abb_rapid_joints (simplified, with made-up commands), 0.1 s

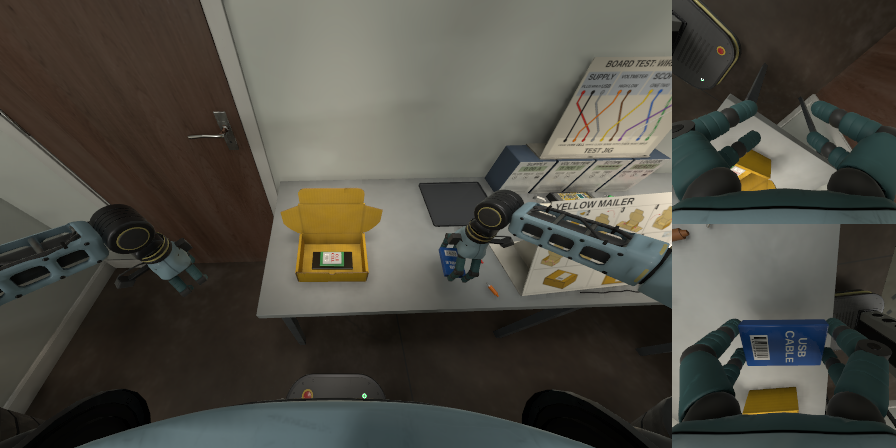R joints 66 69 -87 103 77 -73 -138, 436 -336 885, 0 0 -100, -100 10 0, 84, tips 19 -51 131, 19 50 131, -19 50 131, -19 -51 131. L joints 77 89 -97 122 76 -70 -98, 375 364 925, 8 0 -100, 70 71 5, 49, tips 19 33 116, 19 -32 116, -19 -33 116, -19 33 116. Torso joints 760. Base. Head 0 52. Camera 128 0 1453, 62 0 -79, 0 -100 0
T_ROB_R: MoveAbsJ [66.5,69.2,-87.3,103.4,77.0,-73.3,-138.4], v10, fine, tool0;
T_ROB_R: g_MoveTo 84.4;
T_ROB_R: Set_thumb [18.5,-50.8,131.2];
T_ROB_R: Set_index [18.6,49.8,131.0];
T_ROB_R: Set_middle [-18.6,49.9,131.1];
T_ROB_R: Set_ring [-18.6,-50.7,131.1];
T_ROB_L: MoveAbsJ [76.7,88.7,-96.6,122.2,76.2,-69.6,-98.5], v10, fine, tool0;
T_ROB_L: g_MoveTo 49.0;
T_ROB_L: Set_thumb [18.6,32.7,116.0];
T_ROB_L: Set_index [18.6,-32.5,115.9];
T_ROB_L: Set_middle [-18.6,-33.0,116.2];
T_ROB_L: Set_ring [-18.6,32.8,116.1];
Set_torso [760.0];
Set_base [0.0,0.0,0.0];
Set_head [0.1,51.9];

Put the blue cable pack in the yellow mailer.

T_ROB_R: MoveAbsJ [65.0,63.2,-86.8,110.4,72.6,-76.3,-109.3], v300, fine, tool0;
T_ROB_R: g_MoveTo 69.9;
T_ROB_R: Set_thumb [18.5,-43.3,132.0];
T_ROB_R: Set_index [18.6,36.7,131.9];
T_ROB_R: Set_middle [-18.6,36.7,131.9];
T_ROB_R: Set_ring [-18.6,-36.9,132.0];
T_ROB_L: g_MoveTo 48.5;
T_ROB_L: Set_thumb [18.6,34.3,116.3];
T_ROB_L: Set_index [18.6,-33.4,116.0];
T_ROB_L: Set_middle [-18.6,-33.4,116.3];
T_ROB_L: Set_ring [-18.6,33.7,116.2];
Set_head [0.2,51.9];
